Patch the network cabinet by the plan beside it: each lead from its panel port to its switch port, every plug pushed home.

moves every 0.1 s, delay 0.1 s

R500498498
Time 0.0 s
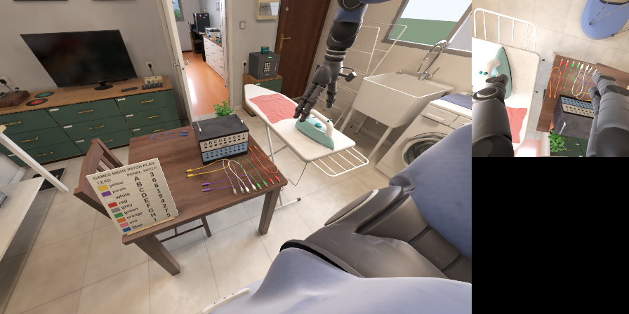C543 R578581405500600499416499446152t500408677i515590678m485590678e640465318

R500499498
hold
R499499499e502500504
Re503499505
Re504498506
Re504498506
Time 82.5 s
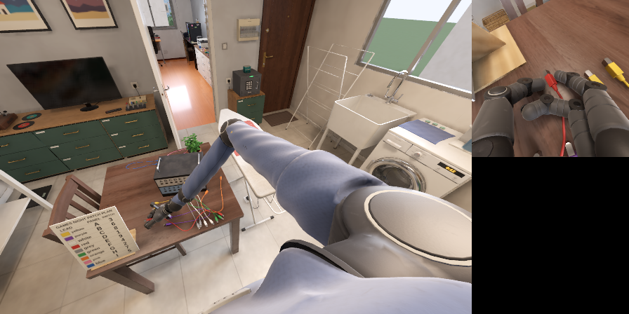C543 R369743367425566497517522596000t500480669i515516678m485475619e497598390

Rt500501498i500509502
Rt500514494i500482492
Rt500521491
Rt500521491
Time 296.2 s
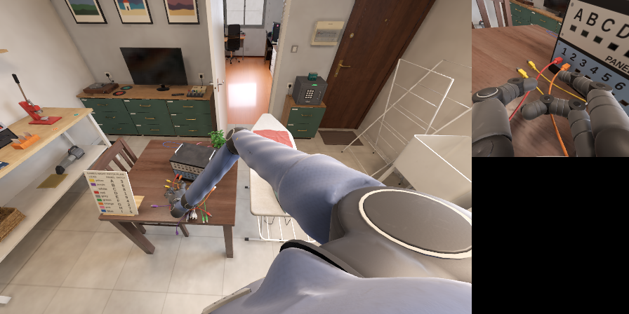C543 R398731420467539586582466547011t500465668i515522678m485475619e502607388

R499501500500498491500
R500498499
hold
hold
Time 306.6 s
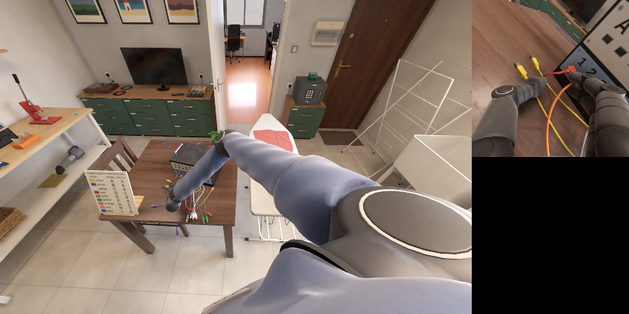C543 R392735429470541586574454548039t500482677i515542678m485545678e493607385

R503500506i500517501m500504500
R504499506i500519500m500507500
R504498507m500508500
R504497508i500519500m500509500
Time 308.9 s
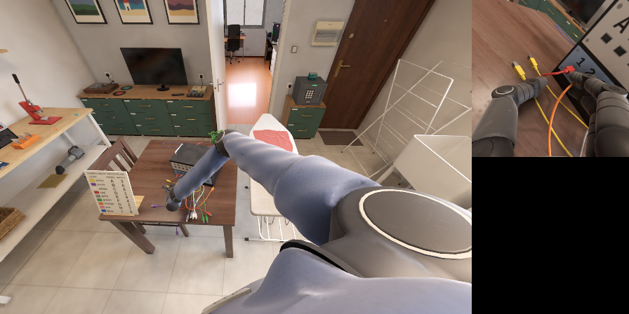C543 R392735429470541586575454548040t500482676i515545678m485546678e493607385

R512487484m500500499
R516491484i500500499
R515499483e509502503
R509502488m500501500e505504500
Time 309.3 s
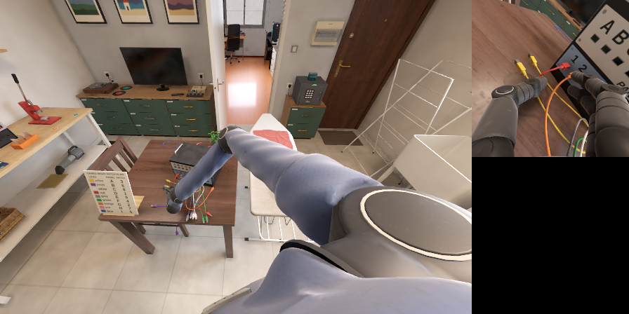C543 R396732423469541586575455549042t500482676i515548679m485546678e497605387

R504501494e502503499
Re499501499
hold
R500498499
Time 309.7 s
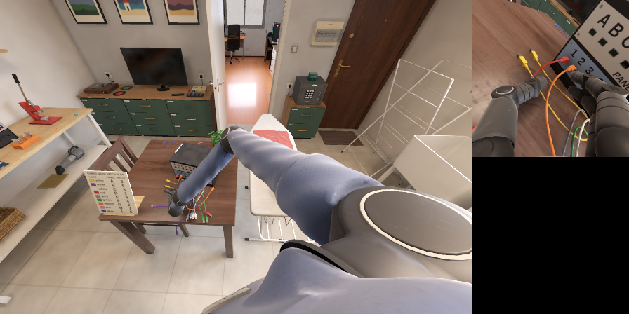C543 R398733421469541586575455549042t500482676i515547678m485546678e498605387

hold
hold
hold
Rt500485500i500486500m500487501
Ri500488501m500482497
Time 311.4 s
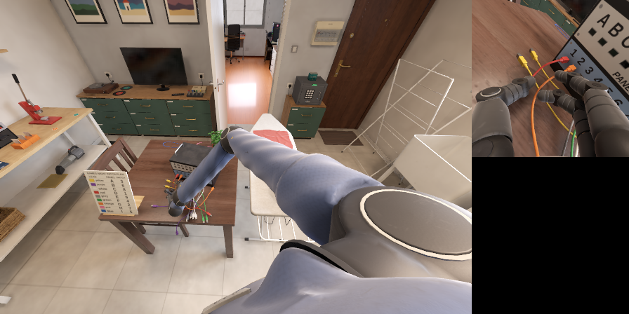C543 R398733421469541586575455549018t500460677i515517678m485485652e498605387

Rm500489488
Rm500493490
Rm500496491
Rm500498493
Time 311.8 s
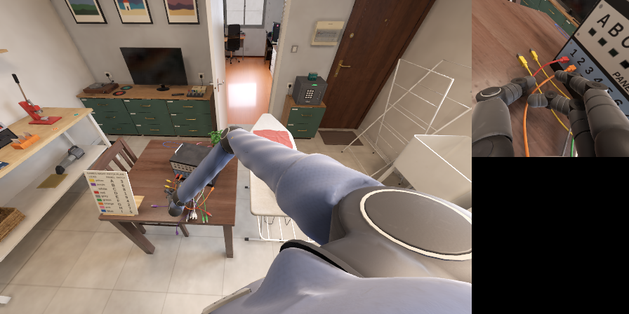C543 R398733421469541586575455549012t500460676i515517678m485474639e498605387

Rt500505497m500499493
Rt500504498m500499494
Rt500503498m500500494
Rt500503498m500500494
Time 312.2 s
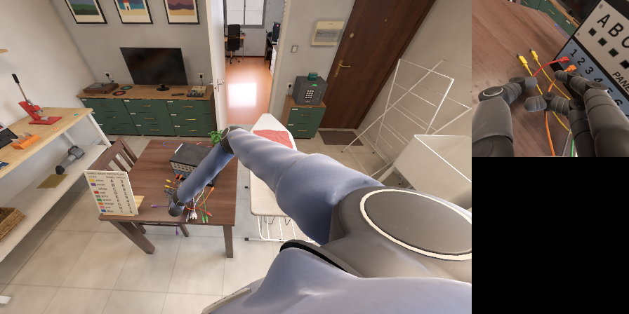C543 R398733421469541586575455549009t500464674i515517678m485473631e498605387

R500498498t500503498m500500494
R498491493494497500500t500503498m500500494
R496482487486493499500t500503498m500501494
R495479487479490499500t500503497m500501494e540475522
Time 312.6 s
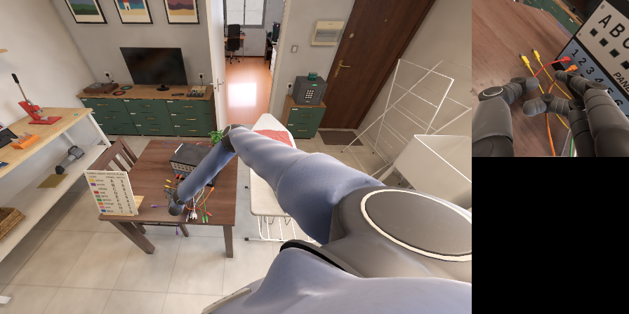C543 R398730418466549580572459556005t500468672i515517678m485474623e503601391

R496483490475489498500t500503498e545477521
R496486495473489498500t500502498e540478517
R494487496471489497500e531479513
R493490499470490496500e519481509
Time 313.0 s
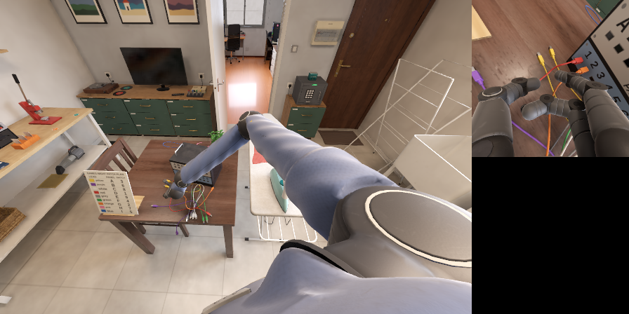C543 R395726415458575551561482577002t500471669i515517678m485475619e518592398

R492493502470492494500
R490496507473496490500
R486496510477501485500
R483497509488506482500e437498484
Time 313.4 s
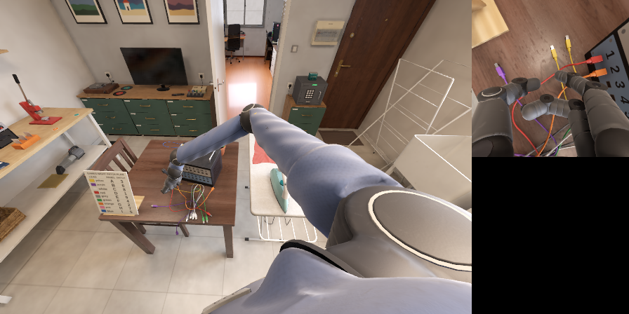C543 R391725417467593518556504583002t500471669i515517678m485475619e512586398

R483498506500509480500e428503476
R482499506506509481500e423505469
R475499514508507485500
R471503519507505489500
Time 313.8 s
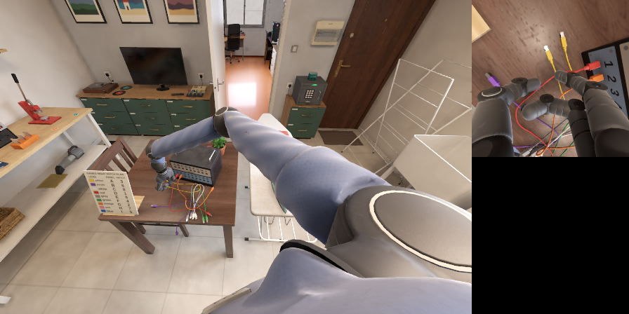C543 R384726422492597523564487576002t500471669i515517678m485475619e484587387

R476511516505503494500
R484516510
R493512505
R497504501
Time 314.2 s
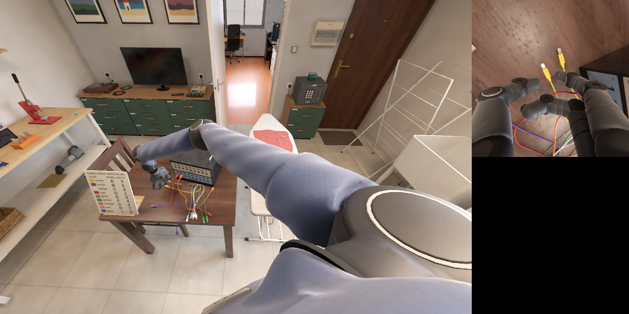C543 R377731428498596526565481574002t500471669i515517678m485475619e470593377

hold
hold
hold
Rt500509500
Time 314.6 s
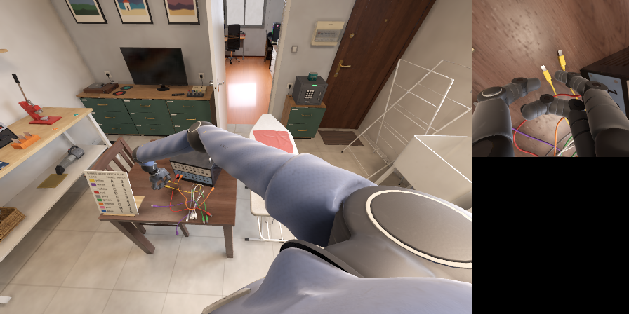C543 R377731428498596527565481573002t500471669i515517678m485475619e469593376

hold
hold
hold
hold
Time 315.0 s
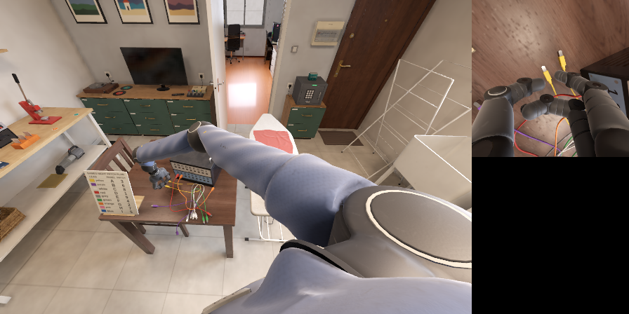C543 R377731428498596527565481573000t500480669i515517678m485475619e469593376

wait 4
R500511499
R500523499
R500523498
R500512499
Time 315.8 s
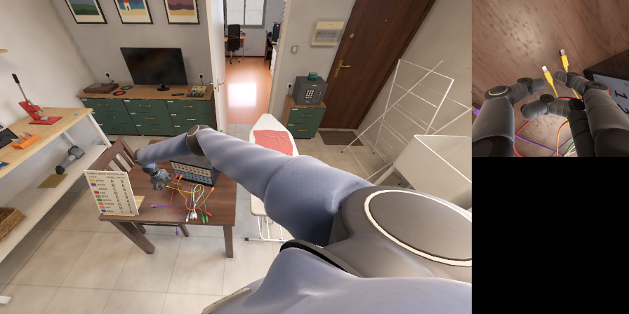C543 R376738428498596527565481573000t500480669i515517678m485475619e466599372

R500505499
R501502499
hold
hold
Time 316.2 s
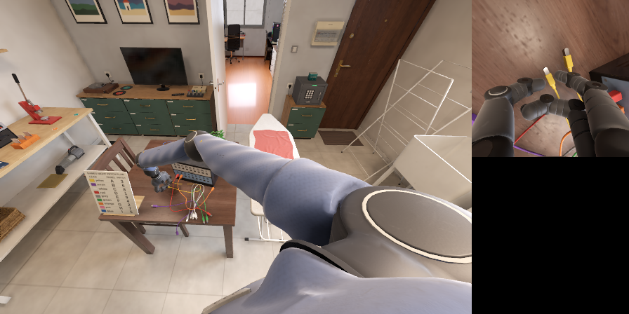C543 R376741428498596527565481573000t500480669i515517678m485475619e466600371

hold
R502501498
R503503499
R503502499
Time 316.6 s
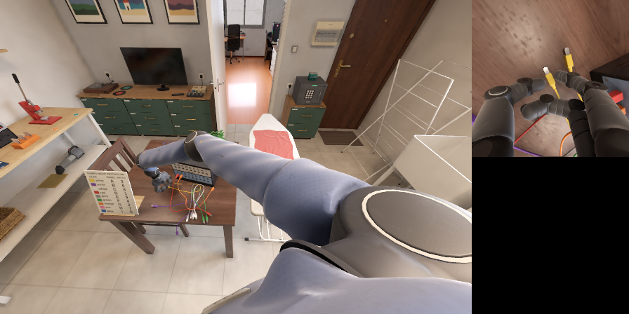C543 R377742428498596527565481573000t500480669i515517678m485475619e466601371

Rt500500499
Rt500501497
Rt500499498
Rt500500498
R500500498t500500501
Rt500500502
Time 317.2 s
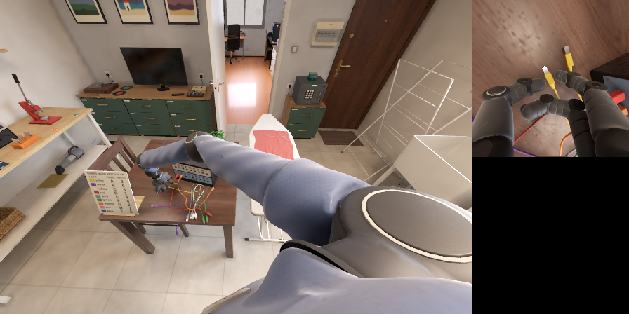C543 R377742428498596527565481573000t500480666i515517678m485475619e466601371

R500500498
hold
hold
Rt500514497i500482493
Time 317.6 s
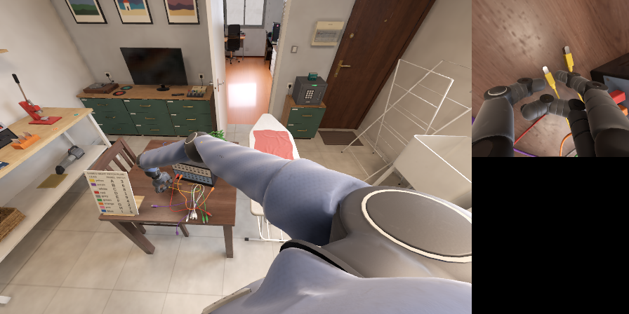C543 R377742428498596528565480573000t500480668i515517678m485475619e466601371

Rt500520494
Rt500515495i500484493
Rt500512494
R501500499t500510494
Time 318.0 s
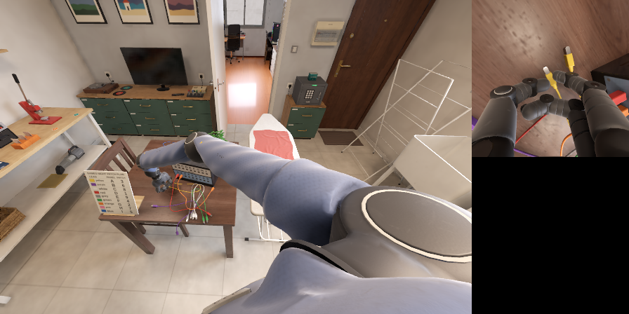C543 R377742428498596527565481573000t500488668i515513677m485475619e466601371

Rt500508495
Rt500506496
Rt500504496
Rt500503496
hold
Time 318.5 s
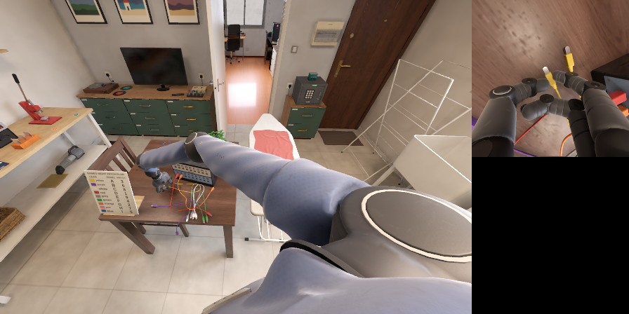C543 R377742428498596528565481573000t500487667i515512676m485475619e466601371

hold
hold
R498496498
R494493499
R490490500500500501500
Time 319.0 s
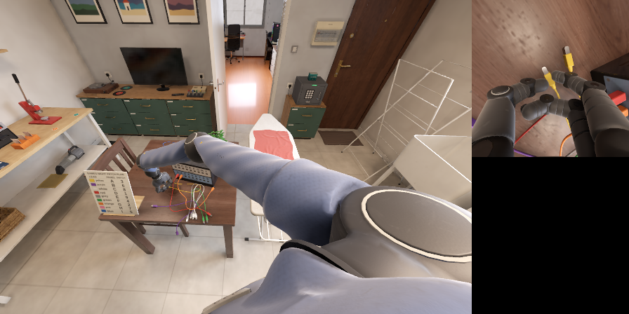C543 R376742428498596527565481573000t500485667i515510675m485475619e465601370

R487489500501501502500
R484491501502501504500
R482494501502501506500
R482498502503502507500
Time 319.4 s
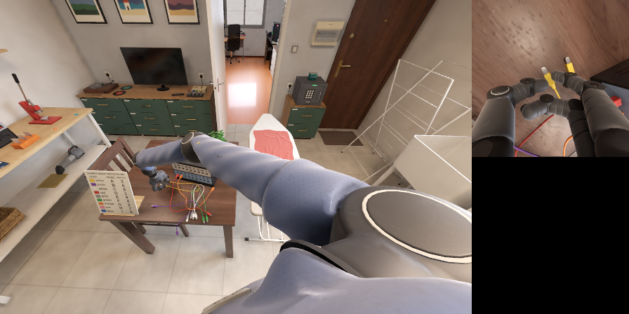C543 R370739429494596529567482572000t500485667i515510675m485475619e463600369

R483501501503502506500
R485502500502501505500
R487502501
R492501501501500502500
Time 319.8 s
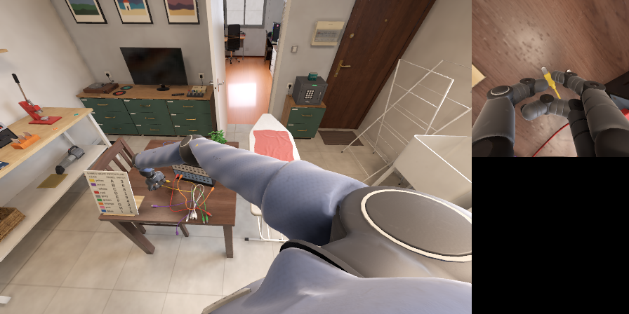C543 R363740431487594531569486570000t500485667i515510675m485475619e460603365

R495500499
R499499500
R499499499
hold
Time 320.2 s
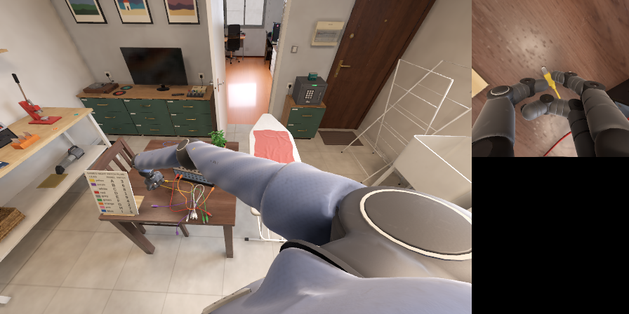C543 R361740431486594532570486571000t500485667i515510675m485475619e459604364

R500498498
hold
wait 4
R502498498
hold
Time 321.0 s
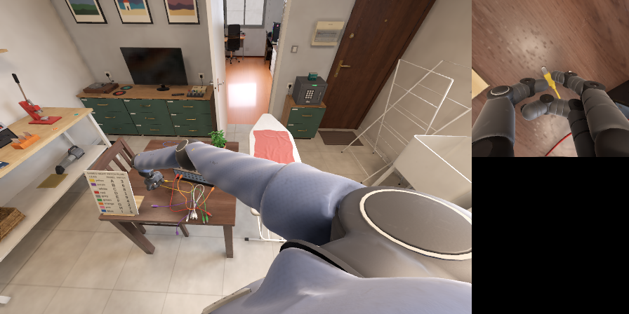C543 R361740431486594532570486571000t500485667i515510675m485475619e459604364

hold
hold
R501502498
R501505498
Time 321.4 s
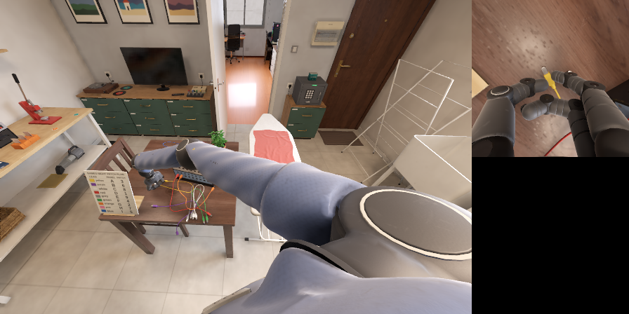C543 R361741431486594532570486571000t500485667i515510675m485475619e459604364

hold
hold
R501498498
hold
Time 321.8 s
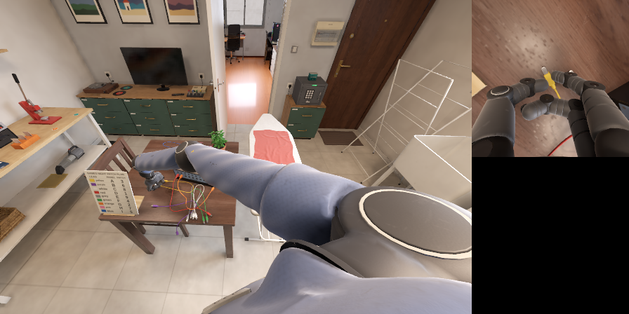C543 R361742431486594532570486571000t500485667i515510675m485475619e459605363

Rt500489502i500509500
Rt500485503i500511501
Rt500487501i500513502
Rt500488500
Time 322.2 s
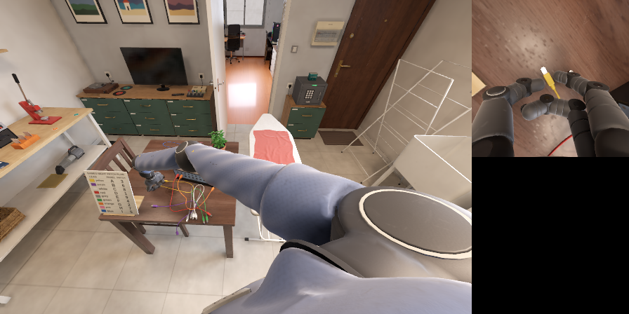C543 R361742431486594532570486571000t500475668i515519676m485475619e459605363

Rt500491498i500501502
Rt500497498i500497501
Rt500505497i500496500
Rt500513497
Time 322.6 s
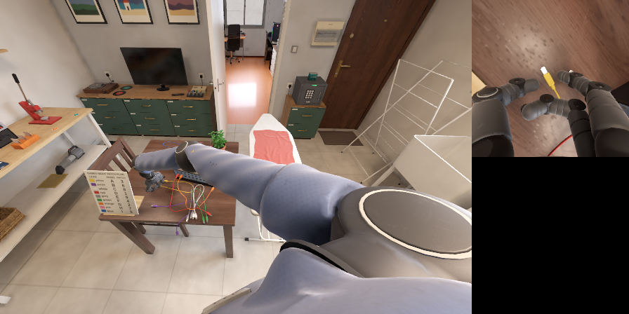C543 R361742431486594532570486571004t500470665i515519678m485475619e458606363

Rt500511497
Rt500507498
Ri500500501
hold
hold
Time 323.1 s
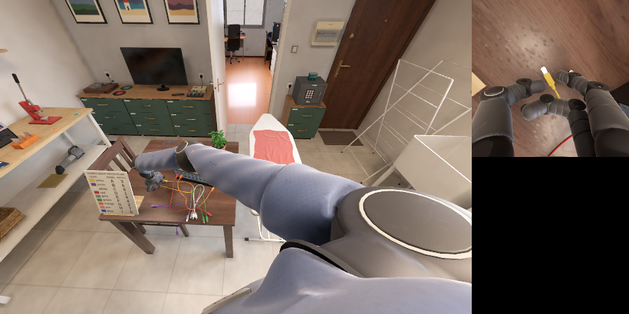C543 R361742431486594532570486571000t500481662i515519678m485475619e459605363

R501490499502500504500
R502482498503501508500
R504478500503501512500
R502483498503501518500e549488538
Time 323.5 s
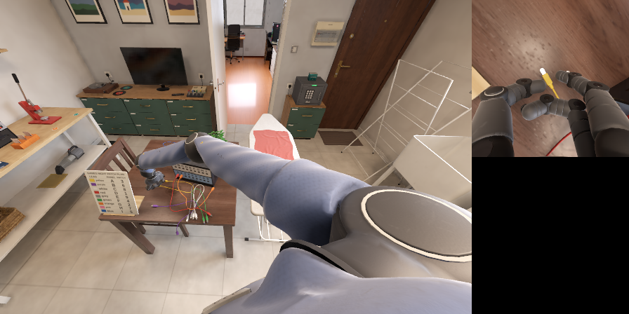C543 R361737431478591535571491569000t500481662i515519678m485475619e471600375

R503488498504501524500e557494536
R504490496504501527500
R505491496504501528500
R505500497503500523500
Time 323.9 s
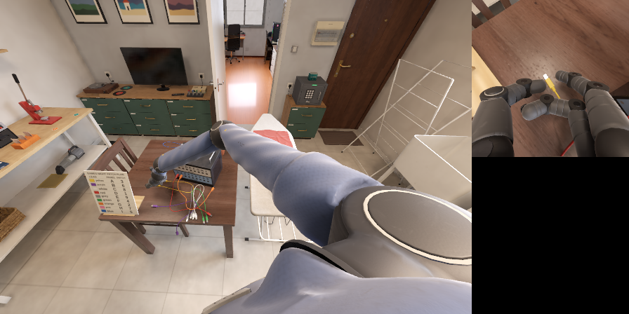C543 R362732430449576541573512567000t500481662i515519678m485475619e494599388

R503508498502499516500
R500509498501499509500
R500504499501500505500
hold
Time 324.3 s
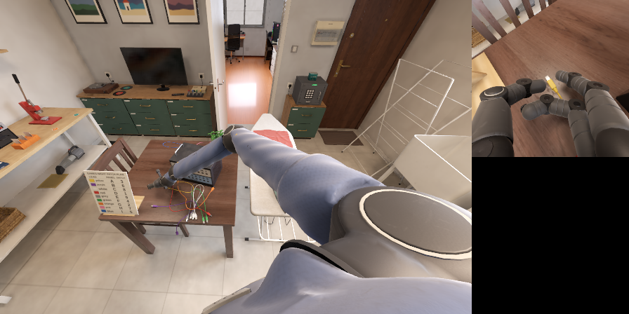C543 R362735430439567542570522568000t500481662i515519678m485475619e500605388

hold
hold
hold
hold
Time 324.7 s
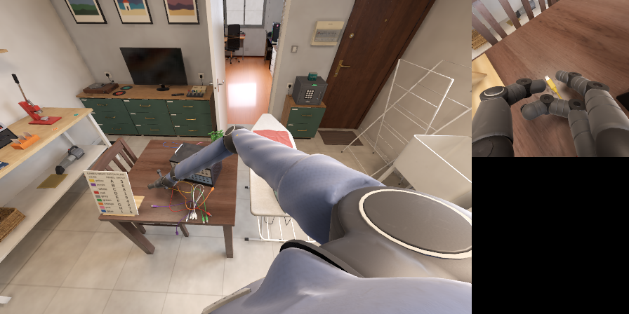C543 R362735430438566542570522568000t500481662i515519678m485475619e501606388

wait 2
R499499498
hold
R499499499
hold
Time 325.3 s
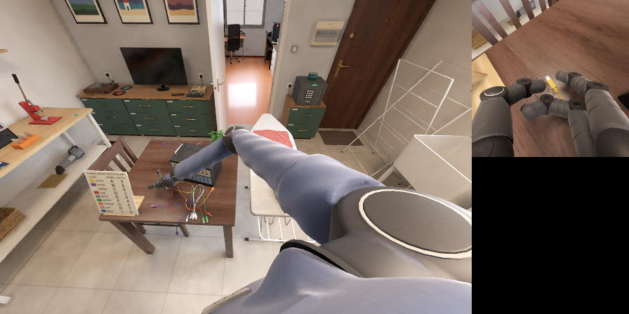C543 R362735430438566542570522568000t500481662i515519678m485475619e501606388

hold
hold
R497505499499499500500
R496513499499498500500
R497514499
